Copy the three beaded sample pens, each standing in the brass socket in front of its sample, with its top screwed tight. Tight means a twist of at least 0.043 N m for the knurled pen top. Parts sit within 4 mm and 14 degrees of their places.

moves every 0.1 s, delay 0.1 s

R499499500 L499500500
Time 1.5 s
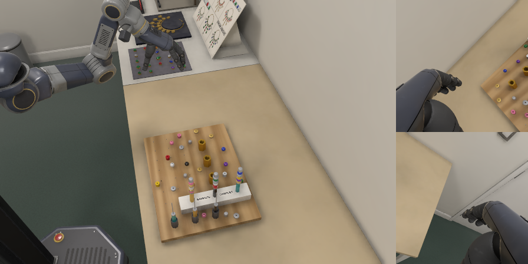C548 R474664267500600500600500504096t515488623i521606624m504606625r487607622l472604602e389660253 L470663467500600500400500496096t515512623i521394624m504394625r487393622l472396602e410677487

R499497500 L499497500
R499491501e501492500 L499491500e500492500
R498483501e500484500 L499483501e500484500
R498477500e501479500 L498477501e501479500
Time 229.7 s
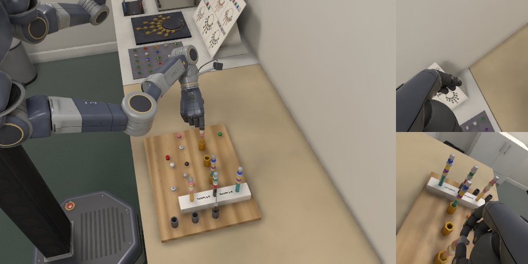C548 R501706442517598496495497400002t517534606i519558608m507545562r490543555l478542551e458650404 L462639536500600500403500477096t515512623i521394624m504394625r487393622l472396602e399653544

hold
Ri501493496e501495502
R499499498500500500500
hold
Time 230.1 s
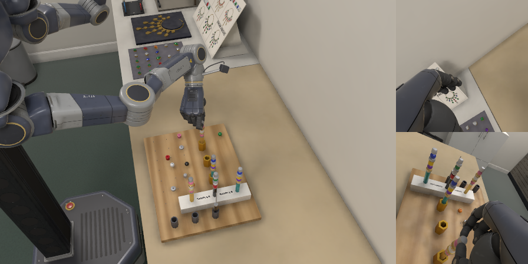C548 R501706442515599494481497402002t517534606i519558608m507545562r490543555l478542551e457648408 L462639536500600500403500477096t515512623i521394624m504394625r487393622l472396602e399653544

hold
hold
hold
hold
R500499497
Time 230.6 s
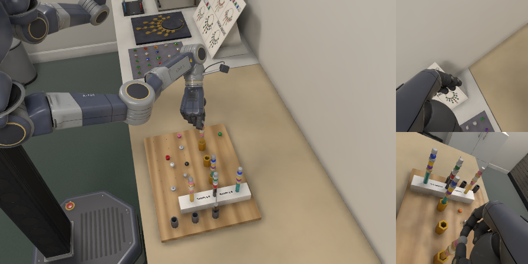C548 R501706442515599494481497402002t517534606i519558608m507545562r490543555l478542551e457648408 L462639536500600500403500477096t515512623i521394624m504394625r487393622l472396602e399653544

hold
R499499498
hold
Rt502504499i501494496
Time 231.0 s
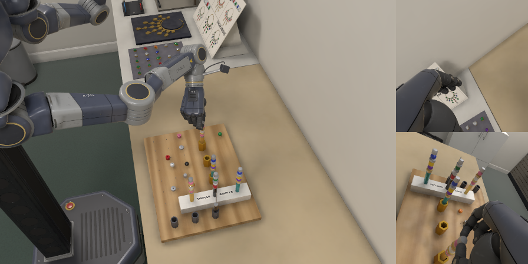C548 R501706442515599494481497402002t517534606i519558608m507545562r490543555l478542551e457648408 L462639536500600500403500477096t515512623i521394624m504394625r487393622l472396602e399653544

Rt501502499i501497498
R499499499500499500500t500499500i500501500
R499499498500489500500t500498500i500502500
R499500498500476499500t499497500i499503500
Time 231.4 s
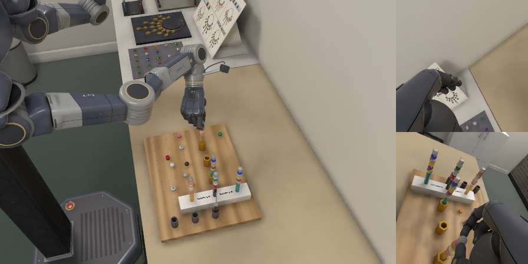C548 R501706442516599495488497401004t518533606i519560608m507545562r490543555l478542551e458648406 L462639536500600500403500477096t515512623i521394624m504394625r487393622l472396602e399653544

R499500497500464500500t500496501i500504500
R499499497500455500500t499495500i499505500m500499504r500499502l500499501e511499456
R499499497500449500500t500498500m500499506r500498506l501498505
R499500498500446500500m500500507r500498504l500499504e507491446
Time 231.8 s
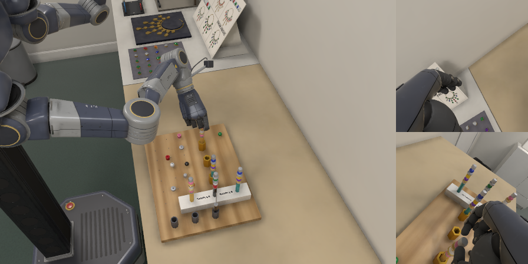C548 R501706442516599504543497410011t517528606i518564608m507544564r490543556l478541551e462649392 L462639536500600500403500477096t515512623i521394624m504394625r487393622l472396602e399653544

R500500499500445500500m500500506r500497504l500499503
R500499499500444500500m500500505r500498504l500500502e498486442
R500499500500444500500m500499504
R499499500500444501500l501500502e488488446
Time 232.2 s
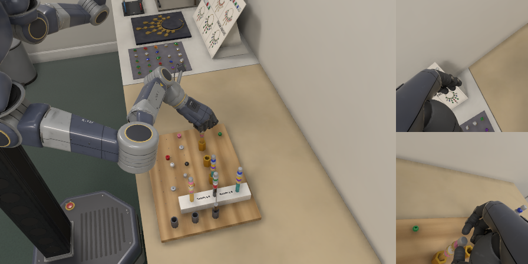C548 R502706442508599514596496474011t517529606i517565608m507544572r490539562l478540556e463644367 L462639536500600500403500477096t515512623i521394624m504394625r487393622l472396602e399653544

R500498500500450500500r500500502
R501498500501461500500l500500502e493481476
R501499500501468500500l500500502e497478488
R501498500501470500500r500501501
